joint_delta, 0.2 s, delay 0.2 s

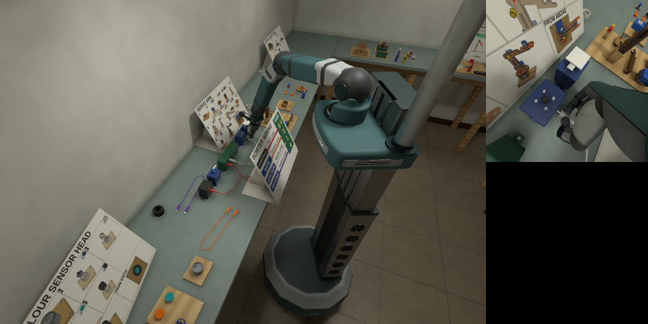R joints 60 92 65 11 58, 370 -460 32, 37 38 -85, -32 -80 -50, 0, tips 17 34 106, 19 53 108, 6 45 63. Torso joints 943. Base. Camera 430 766 1043, -2 -72 -70, -100 3 0

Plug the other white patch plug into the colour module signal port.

R494510466531501500t501516491i506477480m500500500 B500500500
